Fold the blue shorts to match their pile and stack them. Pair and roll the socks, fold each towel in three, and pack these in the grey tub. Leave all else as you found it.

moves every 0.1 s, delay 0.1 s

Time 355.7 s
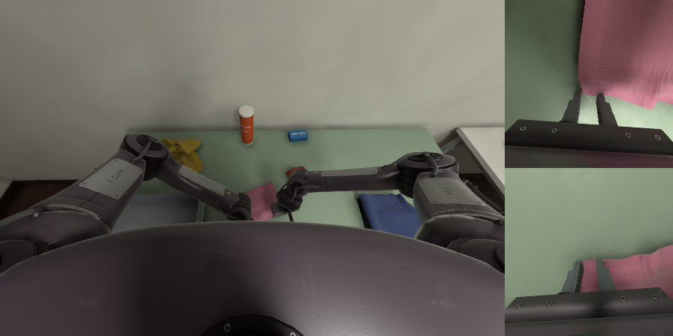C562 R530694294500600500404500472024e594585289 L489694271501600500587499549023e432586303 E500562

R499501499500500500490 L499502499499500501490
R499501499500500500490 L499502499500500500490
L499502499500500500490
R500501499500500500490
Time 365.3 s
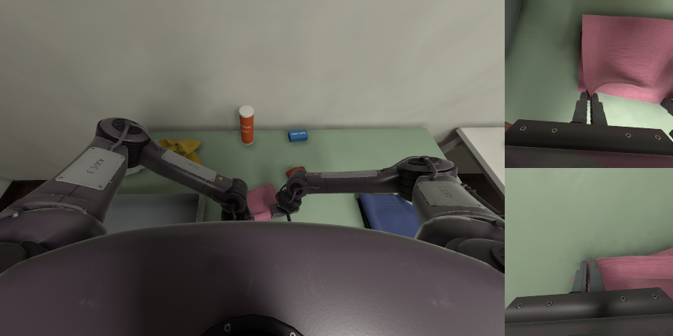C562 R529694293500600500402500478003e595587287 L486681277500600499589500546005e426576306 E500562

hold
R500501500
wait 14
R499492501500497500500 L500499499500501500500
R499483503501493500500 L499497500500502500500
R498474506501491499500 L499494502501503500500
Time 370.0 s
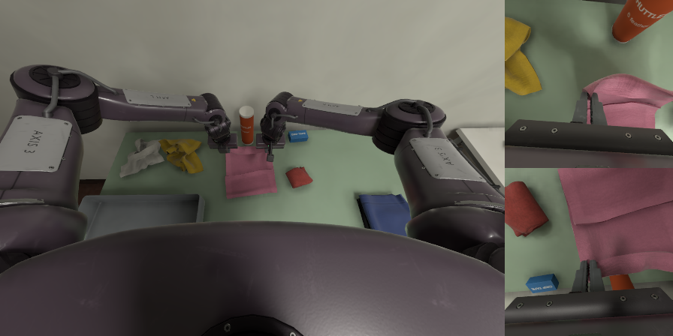C562 R516660359501597524400501502003e575566307 L470660360501597523600500499005e418551309 E500562

R501501512503503500500 L501501516504503500500
R501500505 L500500507
L500499501
hold
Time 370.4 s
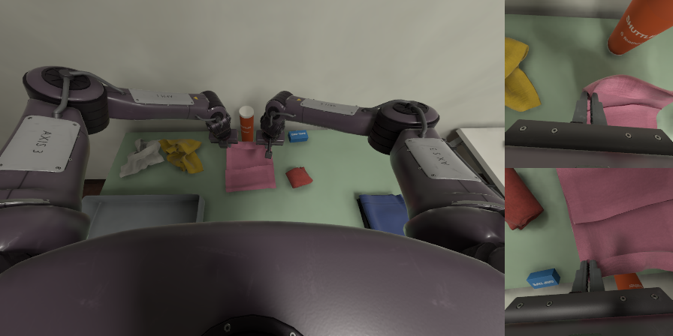C562 R517661362502597526400501504003e574567307 L470661364501597526600500496005e419551309 E500562

hold
hold
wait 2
R501499498 L501499498
hold
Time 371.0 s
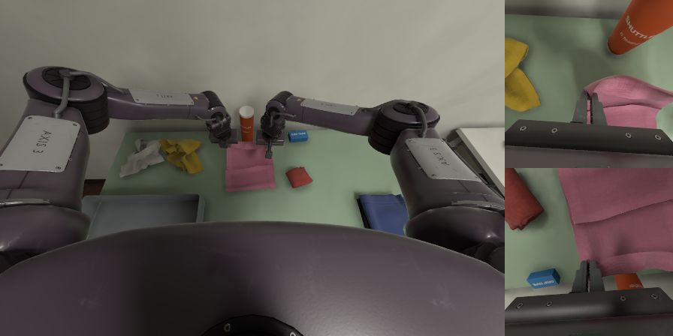C562 R517661362502597526400501504003e575567307 L471661364501597526600500496005e419552309 E500562

hold
L500499499
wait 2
R501499493500499501500 L500499491e502498501
R502500485500498501500 L501500481500498501500
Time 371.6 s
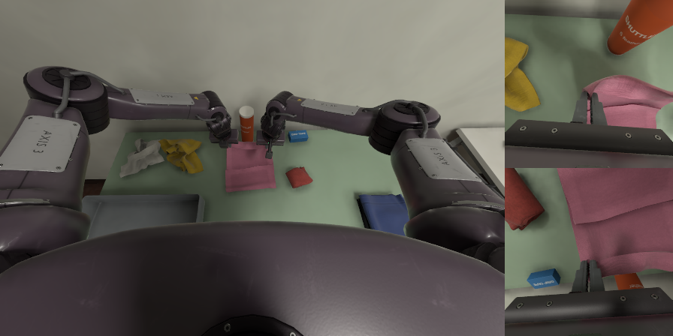C562 R517660361501597526400500504003e576567306 L471661363502597526600500496005e419550309 E500562

R503501478499497501500 L502501473499497501500
R503503474498496500500 L502502467498496500500
R503507473498496500500 L502507465498496500500
R502511473498496500500e507504496 L502512467498496500500
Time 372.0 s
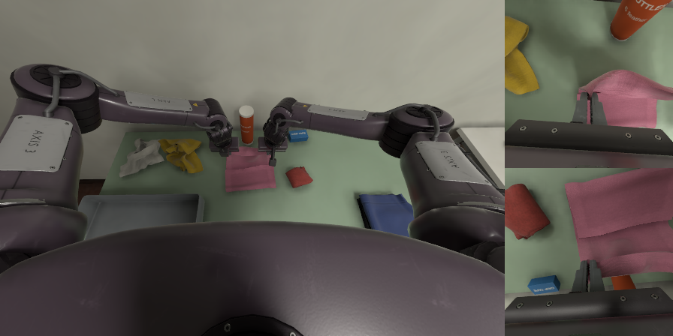C562 R518662351499597524400500498003e581568304 L471662350499597524600500502005e416551308 E500562

R502515474497497500500e504505497 L502515469497496500500
R501518476497497500500 L501518470497497500500
R502521476496497500500 L501521471497498500500
R502522476496498500500 L502522473496498500500
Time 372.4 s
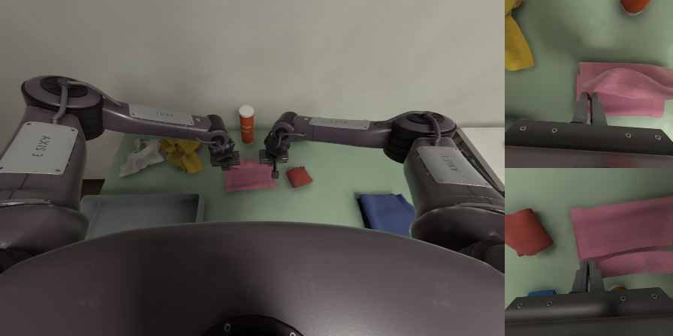C562 R519670341498598519400500493003e583571302 L472670337498598520600500506005e416556308 E500562

R501524477496498500500 L502524475495498499500
R501526478495498500500 L501526476495499499500e508515500
R501527479494499499500 L501527477494500500500e509516500
R502526481494500499500 L501526480493500500500e509518499
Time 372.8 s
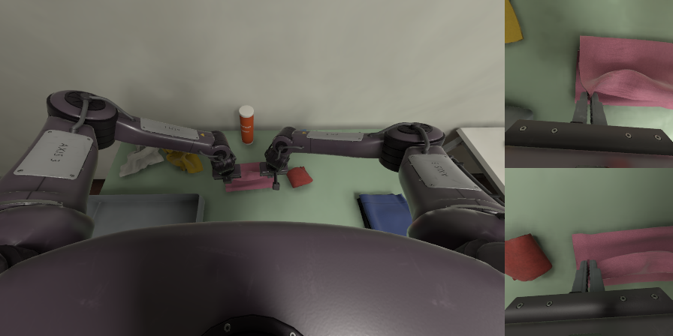C562 R519681332499599512400500491003e582577301 L473681327499599511600500508005e418563308 E500562

R502522484495500500500 L500522485495500499500e506515498
R501515490496500500500 L500515490497500499500
R500507494 L500507494
R500501497 L500501498499500500500
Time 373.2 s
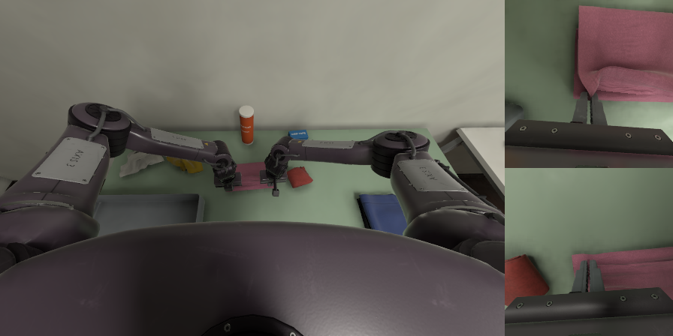C562 R520689327499600505400499491003e580581300 L473689322500600506600500508005e420568307 E500562

hold
L500499499
hold
R501496497 L500497497
R501494495 L501494494500499500500
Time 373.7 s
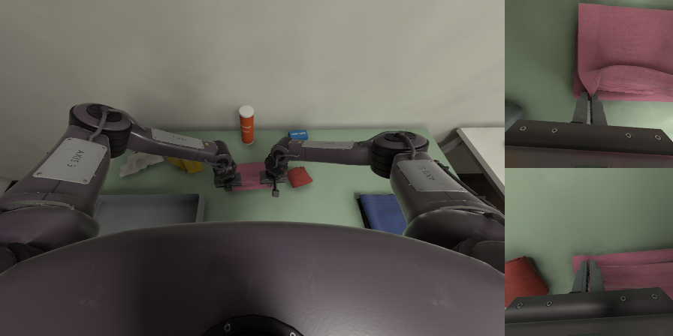C562 R520689326499600505400499491003e581580300 L473689322500600505600500508005e420568307 E500562

R501494493 L501494492
R501495491500499499500 L501496491
R502499490 L501499490
R502502490 L500502490
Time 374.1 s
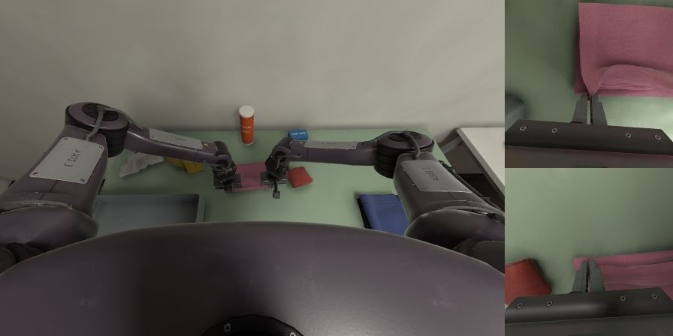C562 R520687324500600506400500491003e582580299 L473687319500600505600500509005e419567307 E500562

R501504492 L500505492
R501505494 L500505494
hold
L500500498
